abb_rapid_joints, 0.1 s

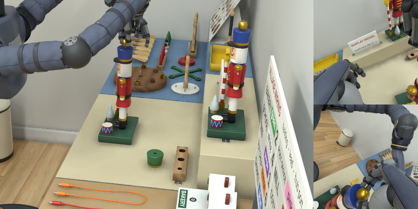R joints 103 14 -71 68 124 -92 -49, 501 28 365, 0 0 -100, -39 92 0, 25, tips 15 24 125, 23 66 126, 6 63 126, -10 41 66, -21 39 60. L joints 132 54 -114 115 89 -62 70, 526 174 312, 1 -24 -97, -100 -4 0, 47, tips 15 -4 124, 15 -89 125, 6 -43 74, -10 -40 66, -22 -39 60. Torso joints 649. Base. Camera 668 -1728 953, -2 90 -42, 100 5 5
T_ROB_R: MoveAbsJ [102.5,13.9,-70.5,67.8,123.5,-92.0,-48.7], vmax, fine, tool0;
T_ROB_R: g_MoveTo 25.1;
T_ROB_R: Set_thumb [15.1,24.1,124.8];
T_ROB_R: Set_index [23.4,65.7,126.0];
T_ROB_R: Set_middle [6.4,62.7,126.0];
T_ROB_R: Set_ring [-9.8,40.5,66.2];
T_ROB_R: Set_little [-21.2,38.7,59.9];
T_ROB_L: MoveAbsJ [132.0,53.6,-113.5,114.7,88.7,-62.0,69.8], vmax, fine, tool0;
T_ROB_L: g_MoveTo 47.0;
T_ROB_L: Set_thumb [14.9,-4.1,124.2];
T_ROB_L: Set_index [14.6,-89.1,125.5];
T_ROB_L: Set_middle [6.2,-43.1,73.8];
T_ROB_L: Set_ring [-9.8,-40.1,66.2];
T_ROB_L: Set_little [-21.5,-38.8,59.6];
Set_torso [649.3];
Set_base [0.0,0.0,0.0];

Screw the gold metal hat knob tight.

T_ROB_R: MoveAbsJ [102.6,14.0,-70.6,67.9,123.4,-91.9,-48.6], vmax, fine, tool0;
T_ROB_R: g_MoveTo 22.4;
T_ROB_R: Set_thumb [14.6,24.4,124.6];
T_ROB_R: Set_index [23.4,58.7,124.9];
T_ROB_R: Set_middle [6.4,63.9,124.8];
T_ROB_R: Set_ring [-9.9,40.5,66.3];
T_ROB_R: Set_little [-20.9,38.6,59.8];
T_ROB_L: MoveAbsJ [132.0,53.5,-113.5,114.6,88.7,-62.0,69.9], vmax, fine, tool0;
T_ROB_L: Set_thumb [14.4,-3.9,124.2];
T_ROB_L: Set_index [14.7,-89.8,125.6];
T_ROB_L: Set_middle [6.2,-43.2,73.5];
T_ROB_L: Set_ring [-9.9,-40.1,66.3];
T_ROB_L: Set_little [-21.5,-39.3,59.7];
